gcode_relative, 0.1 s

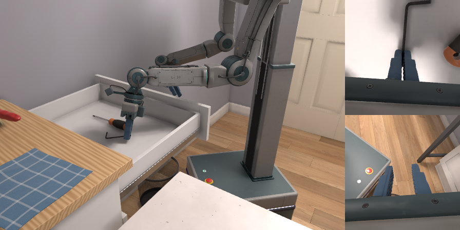R 345 -105 733, -25 80 -55, 75 52 41, 30. L 612 347 782, 23 28 -93, -24 -91 -33, 3. Camera 610 1221 1312, -16 -87 -46, -98 18 1

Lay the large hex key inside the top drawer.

T2 G91 G1 X0.0 Y0.0 Z0.0 A0.2 B-0.1 C0.1 S0.1
